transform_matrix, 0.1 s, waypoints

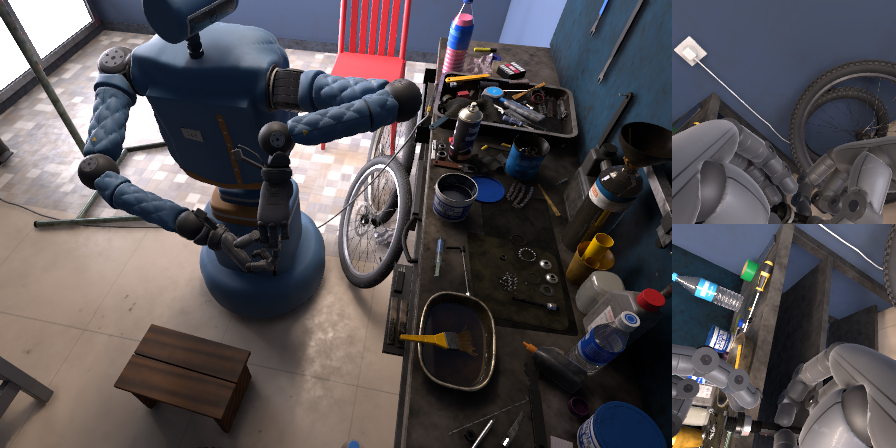R 504 311 85, -42 90 4, 81 40 -44, 0, tips 18 36 108, 24 52 109, 6 45 63, -14 43 56. L 504 303 133, -1 0 -100, -98 -19 1, 24, tips 17 -27 123, 25 -67 125, 6 -67 125, -13 -40 66. Camera 1057 563 876, -63 -13 -76, -20 98 0
right matrix: 0.410 0.807 -0.425 0.504 0.157 0.396 0.905 0.311 0.898 -0.438 0.036 0.085; gripper: 0.000; thumb: 0.018 0.036 0.108; index: 0.024 0.052 0.109; middle: 0.006 0.045 0.063; ring: -0.014 0.043 0.056
left matrix: 0.188 -0.982 -0.006 0.504 -0.982 -0.188 0.000 0.303 -0.001 0.006 -1.000 0.133; gripper: 0.024; thumb: 0.017 -0.027 0.123; index: 0.025 -0.067 0.125; middle: 0.006 -0.067 0.125; ring: -0.013 -0.040 0.066

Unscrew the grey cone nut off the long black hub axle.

right matrix: 0.409 0.808 -0.423 0.504 0.160 0.393 0.906 0.311 0.898 -0.438 0.032 0.085; thumb: 0.023 0.051 0.101; index: 0.023 0.033 0.090; middle: 0.006 0.044 0.063; ring: -0.013 0.042 0.056
left matrix: -0.457 -0.889 -0.008 0.503 -0.889 0.457 -0.002 0.305 0.005 0.007 -1.000 0.133; gripper: 0.025; thumb: 0.017 -0.026 0.123; index: 0.026 -0.067 0.125; ring: -0.013 -0.041 0.066
